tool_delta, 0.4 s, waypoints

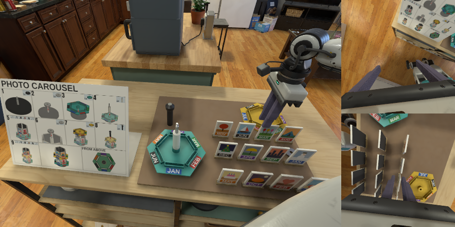R 323 416 398, 0 100 0, 10 0 99, 24. L -472 174 58, 0 100 0, 90 0 44, 128. Base. Head -26 44. Camera 1350, 0 69 72, 100 0 0

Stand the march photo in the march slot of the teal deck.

R466510506500500501497 L500500500500500500500 B500500500
